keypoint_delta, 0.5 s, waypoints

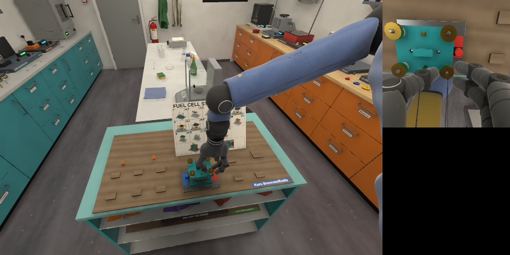R 87 615 407, 0 100 1, 99 0 13, 24, tips 0 -24 177, 15 23 178, -15 22 178. Base. Head -4 42. Camera 755, 0 67 74, 100 0 0

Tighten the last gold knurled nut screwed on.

R502501500521500462478500536t500500500i500500500m500499500 B500500500 E499500
